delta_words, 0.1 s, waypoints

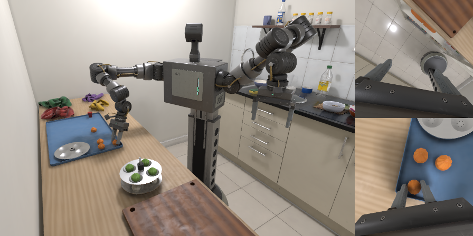R -360 615 1092, -23 91 -33, -83 0 56, 35. L 346 323 731, 0 100 0, -82 0 57, 110. Base. Camera 643, 0 39 92, 100 0 0

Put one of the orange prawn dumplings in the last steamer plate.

R left 10 up 30 tipaway 0 close 2 L near 1
